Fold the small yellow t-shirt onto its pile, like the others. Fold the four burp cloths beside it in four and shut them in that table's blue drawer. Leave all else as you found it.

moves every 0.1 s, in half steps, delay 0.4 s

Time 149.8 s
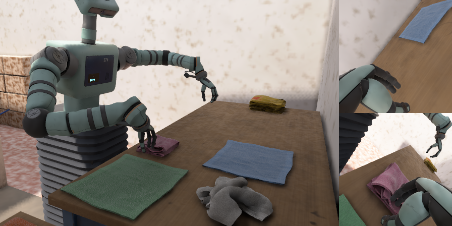C514 R480589488504600508543492590030t513518605i518560605m503561605e399555452 L550565596500600500419500559030t512482605i517439606m503439605e493516673

R494468493498512500500
R497466495500512500500
R497466497500512500500
R498470499500512500500
R498474499500510500500
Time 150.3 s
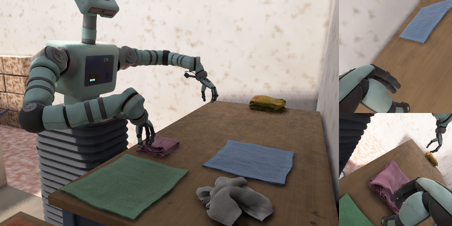C514 R478584484501600500548499588030t513518605i518560605m503561605e398550449 L550565596500600500419500559030t512482605i517439606m503439605e493516673

R498482500500506500500
hold
hold
hold
R510498498500510500500t500498500i500502500m500501500 L500498484t500502500i500498500m500498500
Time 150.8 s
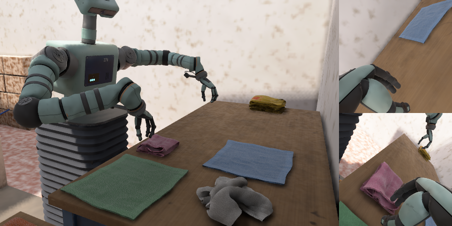C514 R478575483500600500558500581030t513518605i518560605m503561605e397545446 L550565596500600500419500559030t512482605i517439606m503439605e493516673

R523498494500518500500e517510508 L504498466
R537498491500526500500 L508498450500498500500
R547498490500534500500 L509500440
R551498489500536500500 L509504436
R551498491500534498500 L509506436500498498500
R549498492500534498500 L509508438
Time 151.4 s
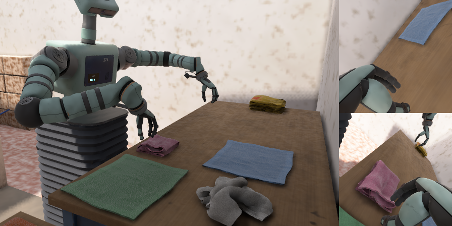C514 R480575483500600500564500577032t513517605i518562605m503561605e398546446 L550565592500600500419500559032t512483605i517438606m503438605e495519671

R547500490500534498500 L509508438
R547500490500534498500 L509510438500498500500
R547500490498534499500 L509512440
R547502490498532500500 L510514442
R547502490500532500500 L512516443
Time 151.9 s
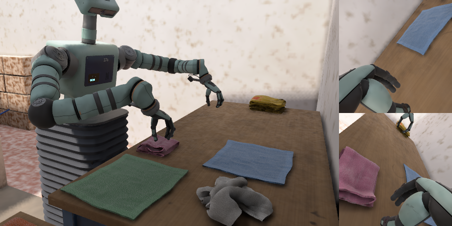C514 R495575480500600500585500552033t513517605i518562605m503562605e406546449 L554567575500600500418500557034t512484605i517437606m503437605e504528656

R547502490500532498500 L512516443
R547502490500532498500 L510516444500498498500
R545502491500532498500 L510518444
R545504491498530499500 L513518445
R545506489498530499500 L513518445
